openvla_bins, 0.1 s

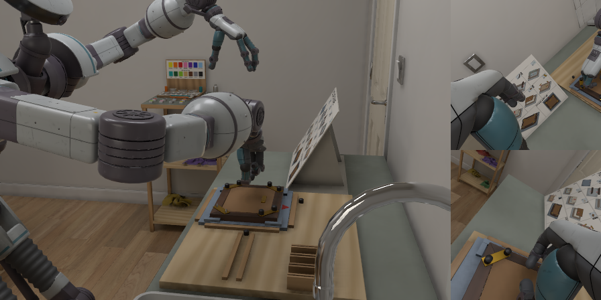R 73 92 1421, 1 96 27, 36 -26 90, 9, tips 24 38 134, 26 80 138, 8 54 93. L 20 -282 1644, 2 96 29, -90 -11 42, 119, tips 21 14 152, 30 -130 154, 6 -130 154. Base. Camera 574, -2 -96 -29

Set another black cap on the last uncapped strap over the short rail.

146 129 125 129 123 126 19 128 128 128 128 128 128 128 128 128 128 128 128 128 128 128 255 128 128 128 128 128 128 128 128 128 128 128 128
